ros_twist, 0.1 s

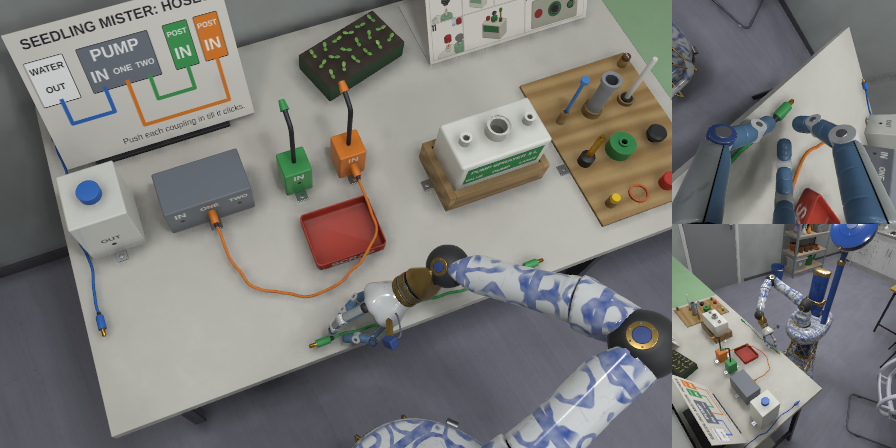R 411 -39 44, 20 72 -67, 92 10 38, 23, tips 0 -20 147, 17 10 147, -16 10 147. Base. Camera 175 170 1242, 32 -25 -91, -58 -81 2

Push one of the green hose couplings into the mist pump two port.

twist: {linear: {x: 0.000, y: 0.000, z: 0.000}, angular: {x: 0.00, y: 0.03, z: 0.01}}
gripper: {position: 0.023}
thumb: {thumb_x: 0.000, thumb_y: 0.000, thumb_z: 0.000}
index: {index_x: 0.000, index_y: 0.000, index_z: 0.000}
middle: {middle_x: 0.000, middle_y: 0.000, middle_z: 0.000}
cmd_vel: {linear: {x: 0.000, y: 0.000}, angular: {z: 0.00}}
